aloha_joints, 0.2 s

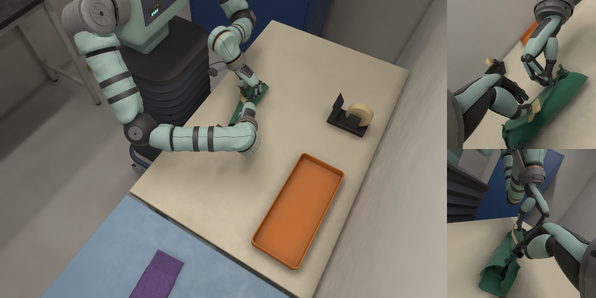R joints 39 28 -29 76 135 -102 -33, 422 -69 44, -35 37 -86, -9 90 42, 0, tips 11 49 100, 17 34 102, 3 39 105. L joints 40 10 -52 112 54 -142 123, 404 -11 67, -1 0 -100, -99 -12 1, 8, tips 13 -29 103, 18 -49 104, 4 -51 105. Torso joints 271. Base. Camera 714 -655 883, -28 44 -85, 85 53 -1
[0.697, 0.167, -0.905, 1.958, 0.939, -2.472, 2.149, 0.10, 0.013, -0.029, 0.103, 0.018, -0.049, 0.104, 0.004, -0.051, 0.105, 0.684, 0.482, -0.506, 1.327, 2.352, -1.782, -0.583, 0.00, 0.011, 0.049, 0.100, 0.017, 0.034, 0.102, 0.003, 0.039, 0.105, 0.271, 0.000, 0.000, 0.000]

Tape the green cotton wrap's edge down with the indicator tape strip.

[0.698, 0.190, -0.942, 1.944, 0.899, -2.403, 2.141, 0.15, 0.012, -0.027, 0.105, 0.018, -0.052, 0.106, 0.004, -0.052, 0.106, 0.684, 0.482, -0.506, 1.327, 2.352, -1.782, -0.583, 0.00, 0.018, 0.075, 0.079, 0.013, 0.013, 0.087, 0.005, 0.026, 0.096, 0.271, 0.000, 0.000, 0.000]
